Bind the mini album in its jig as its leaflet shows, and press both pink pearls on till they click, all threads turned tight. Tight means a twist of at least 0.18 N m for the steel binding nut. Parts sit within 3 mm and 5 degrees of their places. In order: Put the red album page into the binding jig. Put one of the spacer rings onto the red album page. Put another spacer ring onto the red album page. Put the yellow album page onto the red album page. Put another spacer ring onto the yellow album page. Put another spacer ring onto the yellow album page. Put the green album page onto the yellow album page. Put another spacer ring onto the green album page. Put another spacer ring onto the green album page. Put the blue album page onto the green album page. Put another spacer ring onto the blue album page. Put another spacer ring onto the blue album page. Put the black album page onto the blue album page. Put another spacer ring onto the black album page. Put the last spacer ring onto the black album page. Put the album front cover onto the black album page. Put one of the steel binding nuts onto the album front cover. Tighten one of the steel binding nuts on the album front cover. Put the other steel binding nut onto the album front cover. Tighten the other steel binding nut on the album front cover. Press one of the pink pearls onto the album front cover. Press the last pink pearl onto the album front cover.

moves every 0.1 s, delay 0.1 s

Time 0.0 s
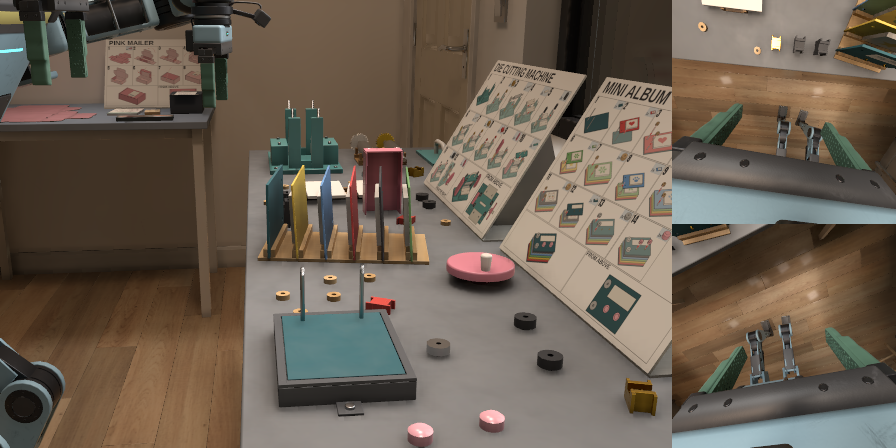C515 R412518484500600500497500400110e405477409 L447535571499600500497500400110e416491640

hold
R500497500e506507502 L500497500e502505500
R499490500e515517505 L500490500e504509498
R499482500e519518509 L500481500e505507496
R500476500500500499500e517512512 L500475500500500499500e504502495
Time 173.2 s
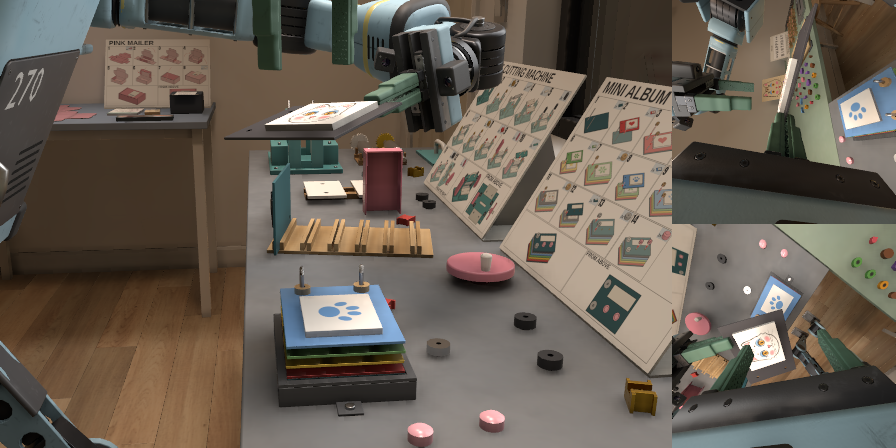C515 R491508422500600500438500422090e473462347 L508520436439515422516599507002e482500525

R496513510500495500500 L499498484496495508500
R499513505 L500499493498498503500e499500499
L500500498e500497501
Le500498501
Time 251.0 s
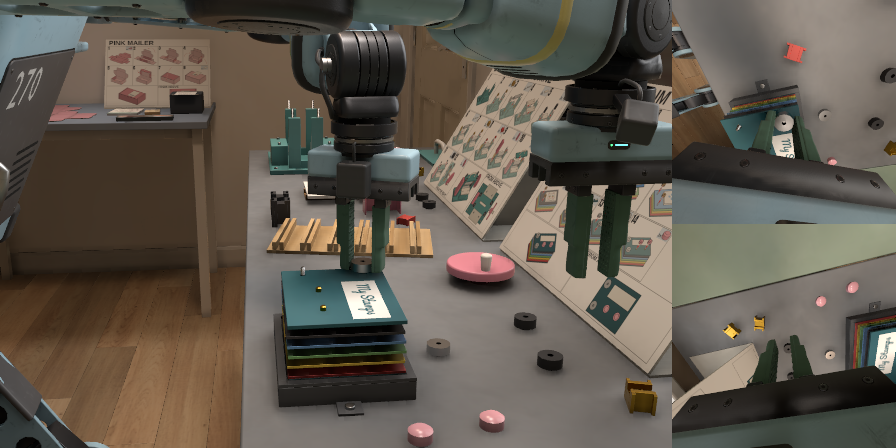C515 R555552402500600500401500489019e489489361 L506565440500600498590500457025e481494512

L500500500500555499500
L500500500500555499500
L500500500500555499500
L500500500500555499500
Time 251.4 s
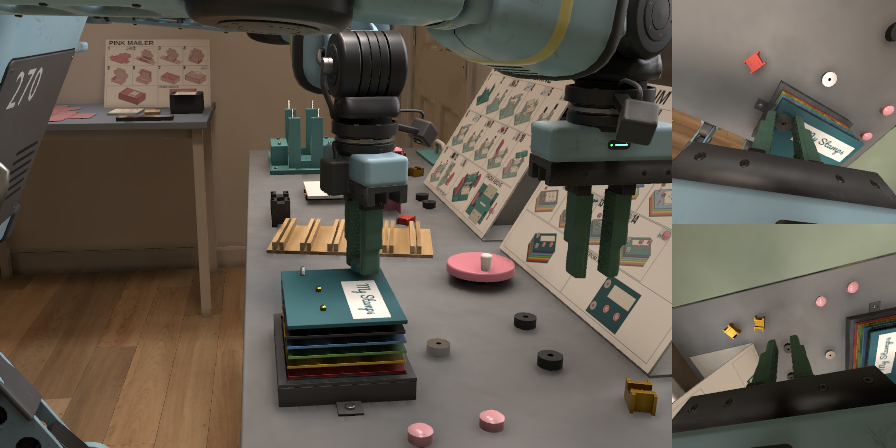C515 R555552402500600500401500489019e489489361 L506565440499600499529499404025e481494511

L500500500500555499500
L500499500500555499500
L500499500500554499500
L500499500500545499500
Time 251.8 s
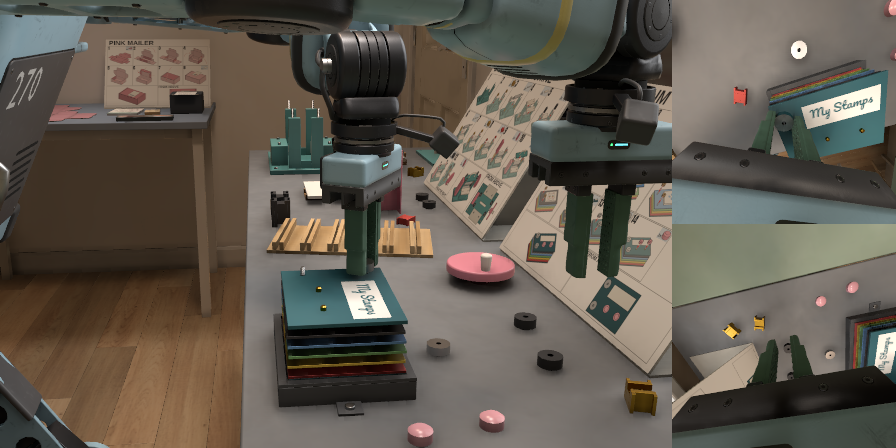C515 R555552402500600500401500489019e489489361 L506565440500600499448499414025e481494511

L500500500500534500500
L500500500500519500500
hold
hold
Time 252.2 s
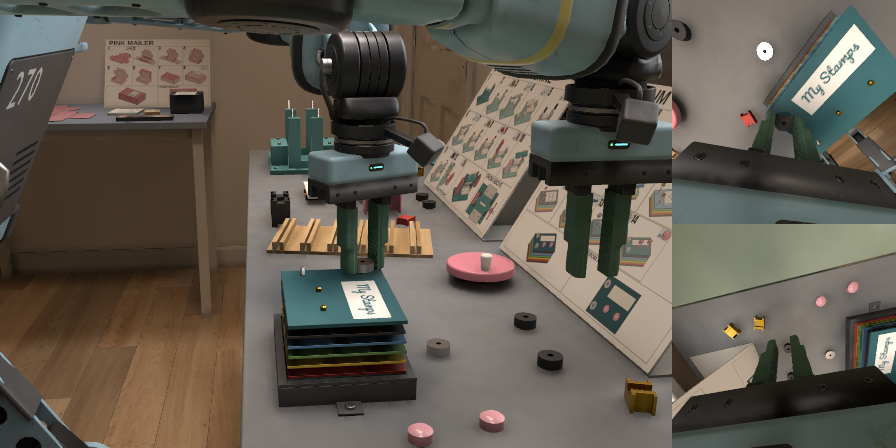C515 R555552402500600500401500489019e489489361 L506566440499600499413499451025e481494511

hold
L500499500500495500510
L500499500500486500508
L500500500500469500500
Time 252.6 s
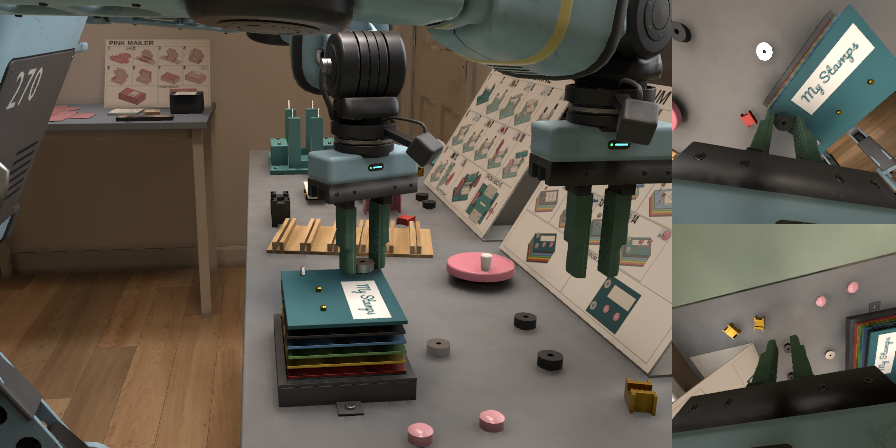C515 R555552402500600500401500489019e489489361 L506565440499600499414499449034e481494511

L500501500500453500500e500497500
L500500500500446500500
L500499500500445500500
L500500500500445501500
